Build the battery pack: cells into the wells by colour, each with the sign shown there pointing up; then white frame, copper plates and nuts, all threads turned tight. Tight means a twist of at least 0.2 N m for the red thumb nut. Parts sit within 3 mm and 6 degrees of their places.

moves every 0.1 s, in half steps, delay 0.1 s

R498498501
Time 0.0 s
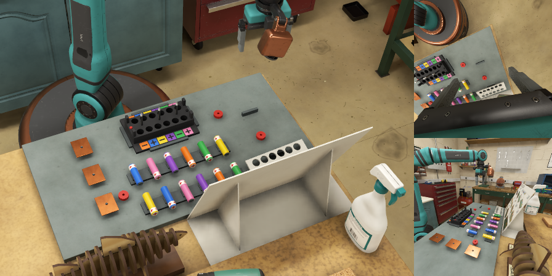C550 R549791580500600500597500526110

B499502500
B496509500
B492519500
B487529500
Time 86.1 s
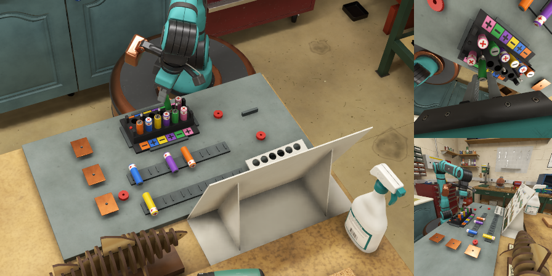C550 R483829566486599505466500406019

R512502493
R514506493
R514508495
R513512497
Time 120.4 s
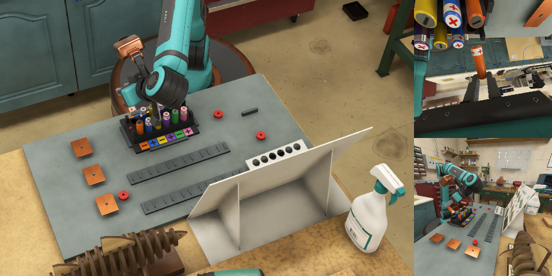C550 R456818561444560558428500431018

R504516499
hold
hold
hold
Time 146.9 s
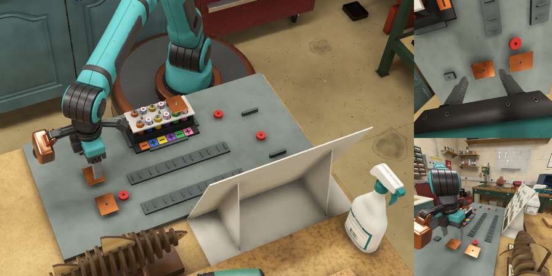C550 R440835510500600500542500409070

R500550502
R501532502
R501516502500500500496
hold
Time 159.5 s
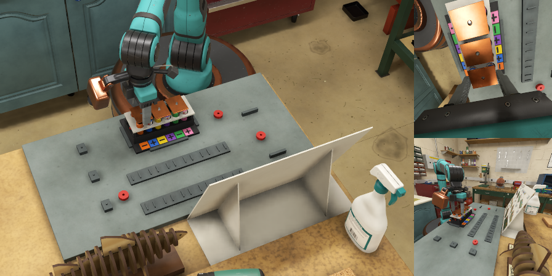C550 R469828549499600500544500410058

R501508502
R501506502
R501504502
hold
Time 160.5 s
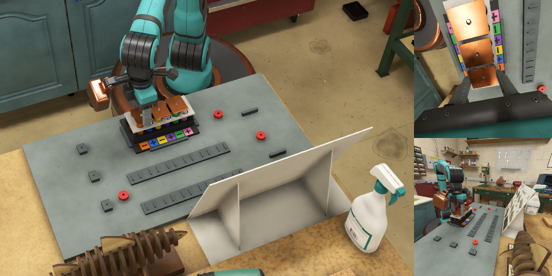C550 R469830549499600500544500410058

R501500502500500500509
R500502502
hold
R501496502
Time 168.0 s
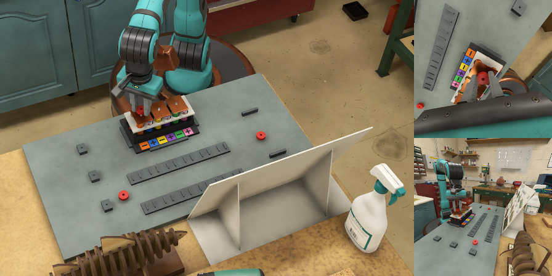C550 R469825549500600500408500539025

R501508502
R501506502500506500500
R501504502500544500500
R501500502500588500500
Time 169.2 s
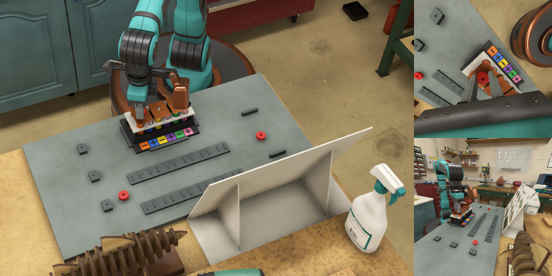C550 R469827549500600500519500598025

R501500502500644500500
R501500502500644500500
R501500502500644500500
R501500502500644500500
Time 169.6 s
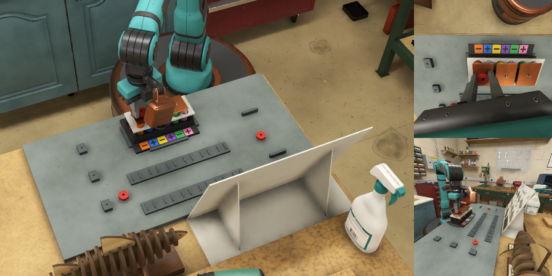C550 R469827549500600500584500554025

R501500502500644500500
R501500502500644500500
R501500502500644500500
R501500502500644500500
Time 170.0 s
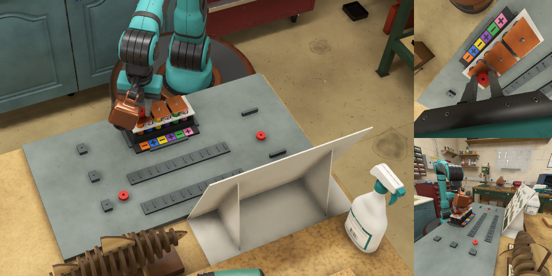C550 R469827549500600500599500487025

R501500502500644500500
R501500502500644500500
R501500502500644500500
R501500502500644500500
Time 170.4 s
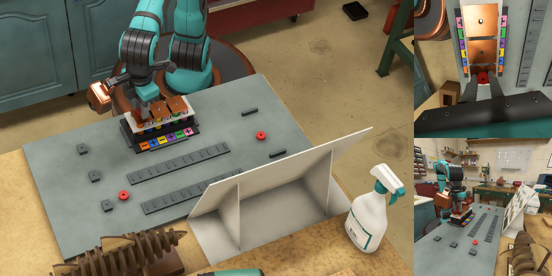C550 R469827549500600500551500414025

R501500502500644500500
R501500502500644500500
R501500502500644500500
R501500502500646500500
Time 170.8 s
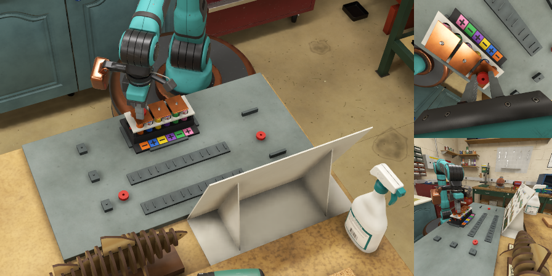C550 R469827549500600500473500404025

R501500502500646500500
R501500502500644500500
R501500502500644500500
R501500502500616500500
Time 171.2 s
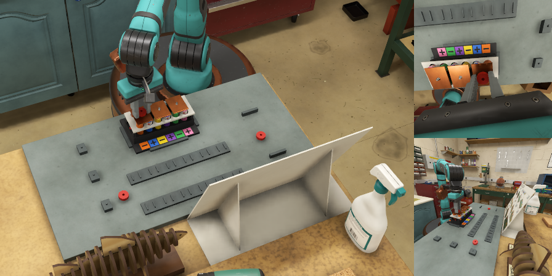C550 R469827549500600500411500453025

R501500502500574500500
hold
hold
hold
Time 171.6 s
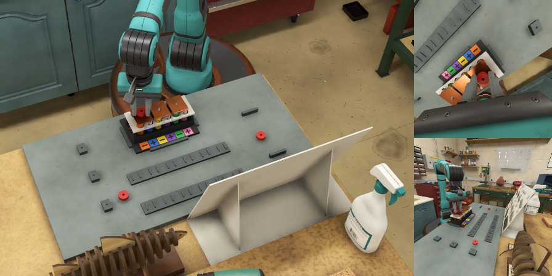C550 R469827549500600500400500503025

hold
R501498502500500500500
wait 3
R501498502500456500510
R501498502500414500508
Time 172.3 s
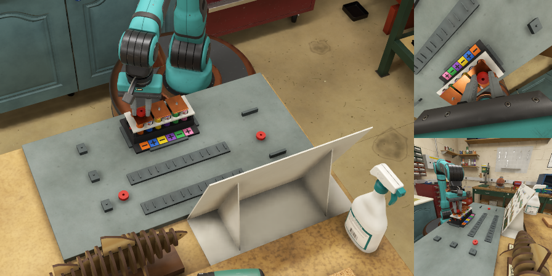C550 R469827549500600500400500504025

R501498502500378500500
R501498504500364500500
R501498502500358500500
R501498502500354500500
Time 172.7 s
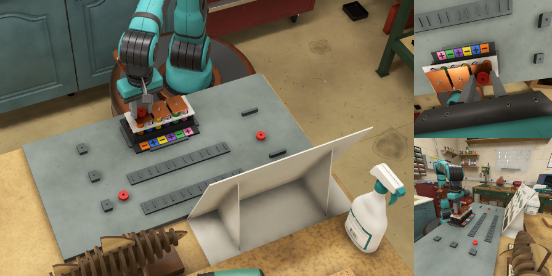C550 R469827549500600500412500452033

R501496502498354500500
R501496502498354500500
R501496502498354501500
R501498502500354502500
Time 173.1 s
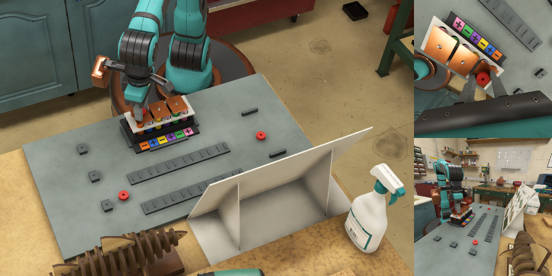C550 R469827549501600500475500403033

R501498502500354502500
R501498502500354500500
R501496502498354500500
R501496502498354500500
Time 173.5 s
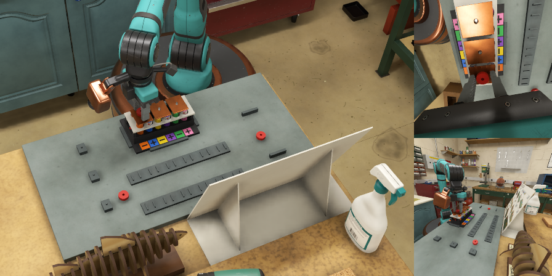C550 R469827549500600500562500421033

R501496504498354500500
R501498502500354500500
R501498502500354500500
R501498502500354500500
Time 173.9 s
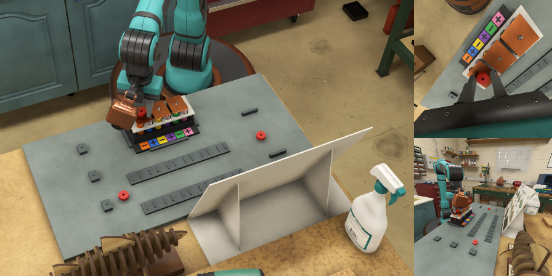C550 R469827549500600500598500481033

R501498502500354500500
R501496502500354500500
R501496502500354500500
R501496502500354500500
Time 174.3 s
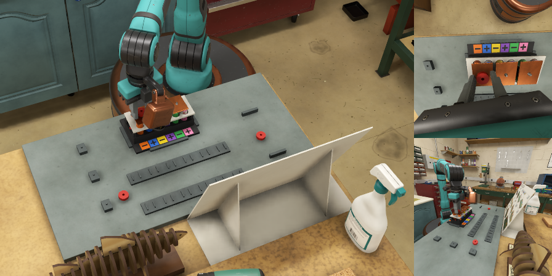C550 R469827549500600500575500567033

R501498502500354500500
R501498502500354500500
R501498502500354500500
R501496502500354500500
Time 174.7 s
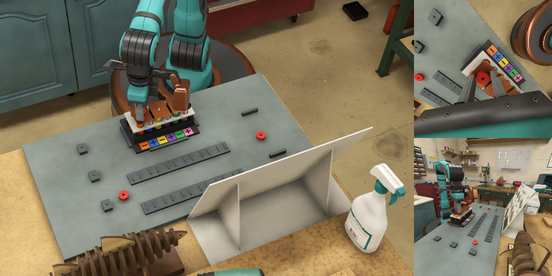C550 R469827549500600500502500600033

R501496502500394500467
R500498502500480500500
R500498502500566500500
R501498502500622500500
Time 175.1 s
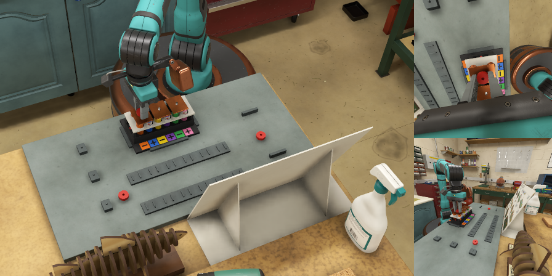C550 R469827549500600499456501590023

R501498502500642500500
R501498502500646500500
R501498502500646500500
R501498502500646500500
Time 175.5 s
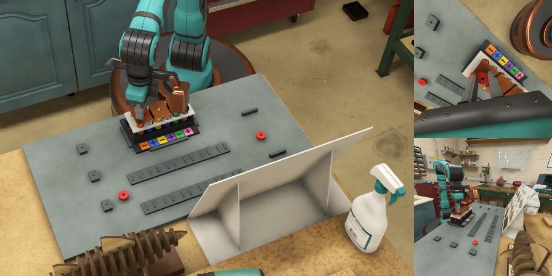C550 R469827549500600500531500595023

R501498502500646500500
R501498502500646500500
R501498502500646500500
R501498502500646500500
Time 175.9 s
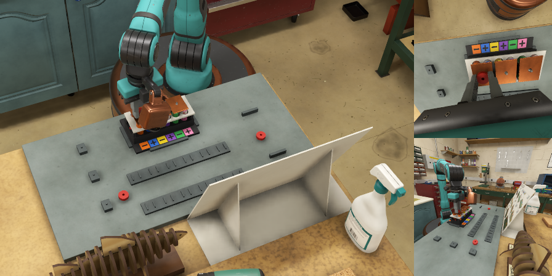C550 R469827549500600500591500542023

R501498502500646500500
R501498502500646500500
R501498502500646500500
R501498502498646500500
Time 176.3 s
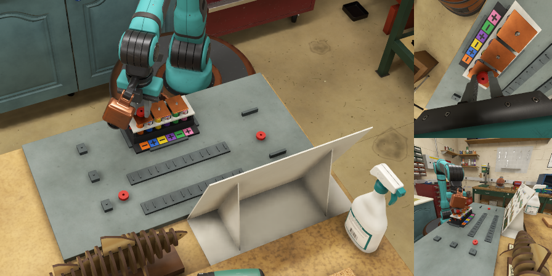C550 R469827549500600500593500463023

R501498502498646500500
R503498503500646500500
R503498503500646500500
R503498503500646500500
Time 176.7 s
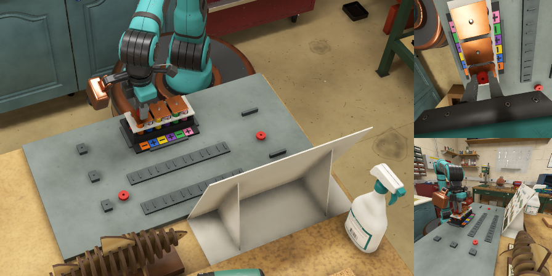C550 R469827549500600500537500407023

R503498503500646500500
R503498503498646500500
R501498502498646500500
R501498502498646500500
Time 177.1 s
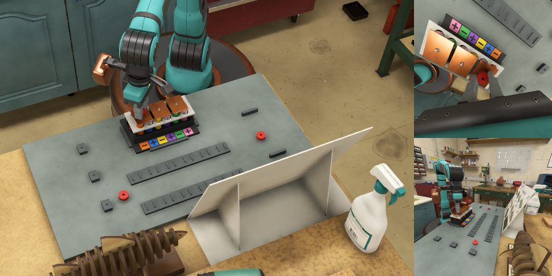C550 R469827549499600500457500410023

R501498502499646498500
R502498500499646498500
R502498500498640500500
R502498500500602500500
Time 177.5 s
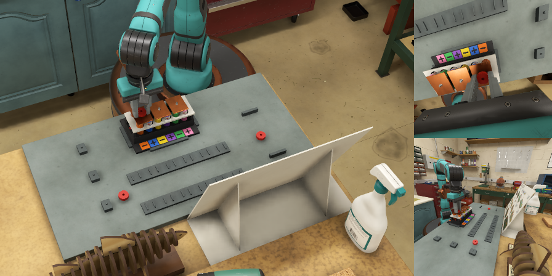C550 R469827549500600500405500469023

hold
hold
hold
hold
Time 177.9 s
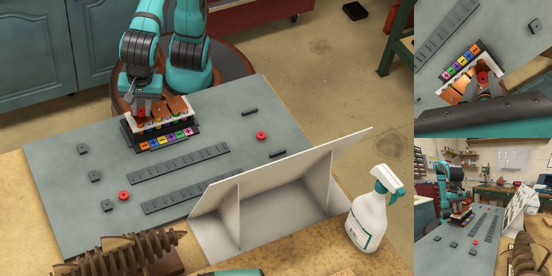C550 R469827549500600500400500503023

hold
R501498502500500500500
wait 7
R501498502499458498510
R502498500499416498500
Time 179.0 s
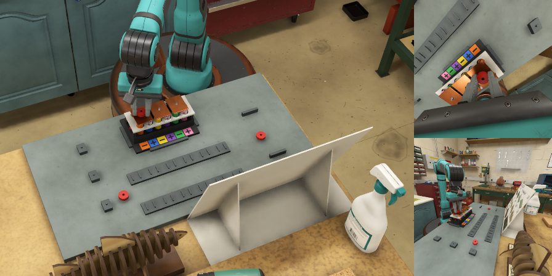C550 R469827549499600500400499503027

R501498502500378498500
R501496502500364500500
R501498502500358500500
R501496502500356500500
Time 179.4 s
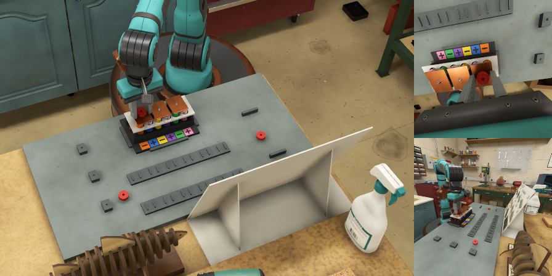C550 R469828549500600500418500443033

R501498502500354502500
R501498502500354502500
R501498502498354501500
R501496502498354500500
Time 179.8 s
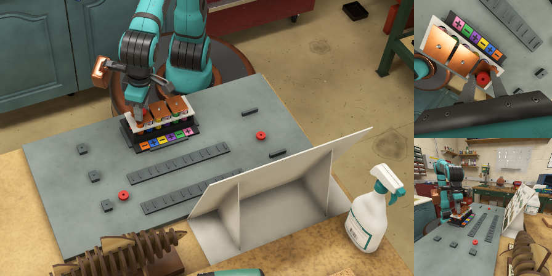C550 R469828549500600500485500401033

R501496502500354500500
R501496502500354500500
R501498502500354500500
R501498502500354500500
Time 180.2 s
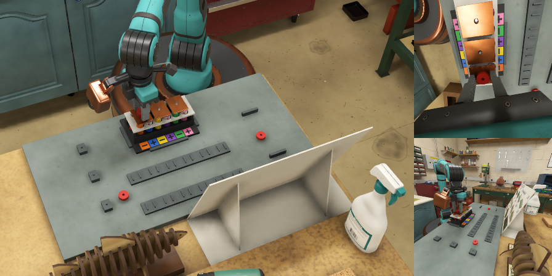C550 R469828549500600500562500421033

R501498502498354500500
R501498502498354500500
R501496502498354500500
R501496502500354500500
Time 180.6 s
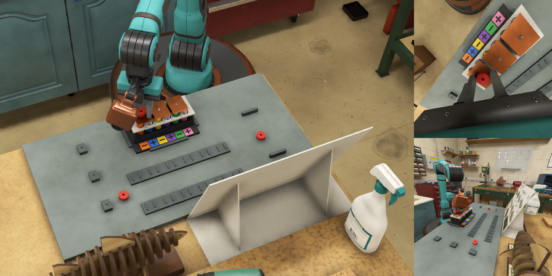C550 R469828549500600500600500491033

R501496502500354500500
R501498502500354500500
R501498502500354500500
R501498502500354500500
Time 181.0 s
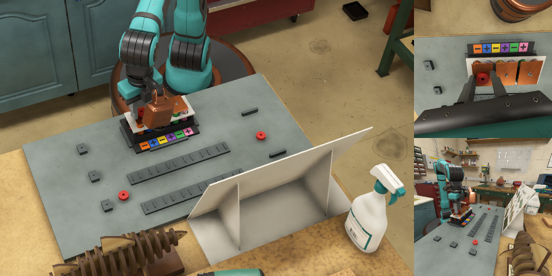C550 R469828549500600500575500567033

R501496502500354500500
R501496502500354500500
R501496502500354500500
R501498502500354500500
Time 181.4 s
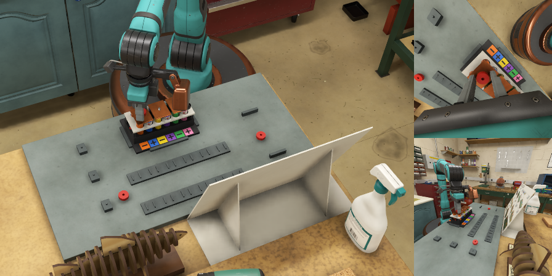C550 R469828549500600500503500600033

R500498502500394500467
R500498502500480500500
R501498502500566500500
R501498502500622500500
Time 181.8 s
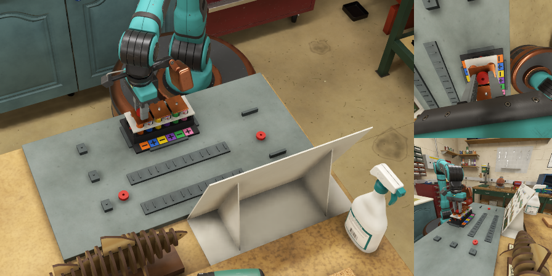C550 R469828549500600499456501590024

R501498502500642500500
R501498502500646500500
R501498502500646500500
R501498502500646498500
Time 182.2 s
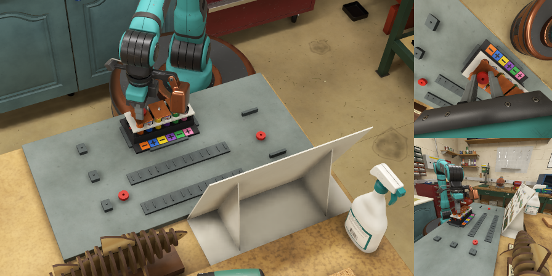C550 R469828549500600499531501595024

R501498502500646498500
R501498502500646498500
R501498502500646500500
R501498502500646500500
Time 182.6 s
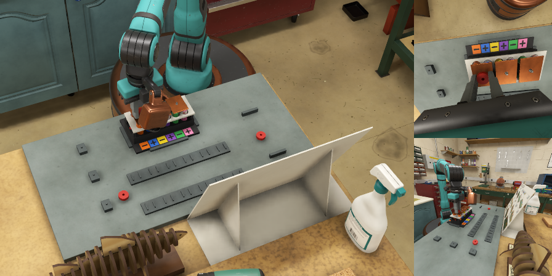C550 R469828549500600500591500542024

R501498502500646500500
R501498502500646500500
R501498502498646500500
R501498502498646500500
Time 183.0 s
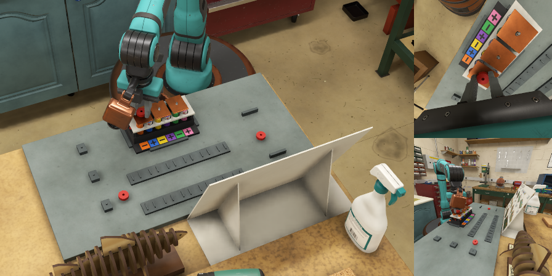C550 R469828549500600500593500463024

R501498502498646500500
R501498502498646500500
R501498502498646500500
R501498502498646500500
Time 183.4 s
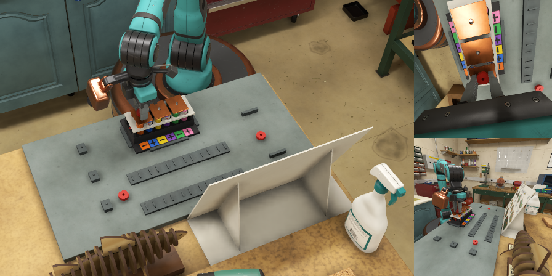C550 R469828549500600500537500407024

R501498502498646500500
R501498502498646500500
R501498502500646500500
R501498502500646500500
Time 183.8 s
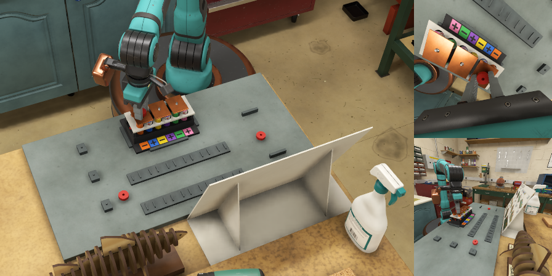C550 R469828549500600500457500410024

R501498502500646500500
R501498502500646500500
R501498502500640500500
R501498502500602500500
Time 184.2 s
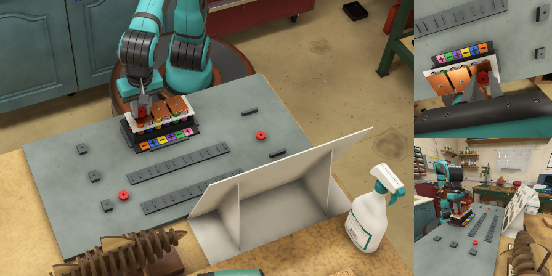C550 R469828549500600500405500469024

hold
hold
hold
R501498502500502500500
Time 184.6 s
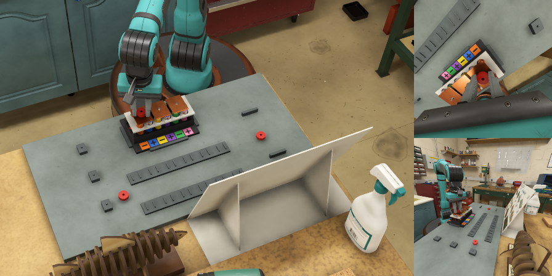C550 R469828549500600500400500503024

hold
hold
hold
R501498502500454500510
R501498502500408500508
